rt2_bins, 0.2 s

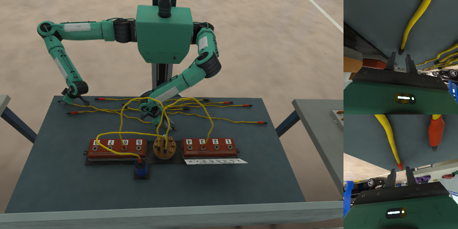R 391 -607 30, -15 -69 -71, 98 -22 0, 28. L 568 39 31, 18 67 -72, -97 26 0, 28. Base. Camera 1135 -39 945, -58 8 -81, 4 100 7

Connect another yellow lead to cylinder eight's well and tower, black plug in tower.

0 128 126 119 128 128 128 189 129 130 118 128 128 128 189 128 128 128
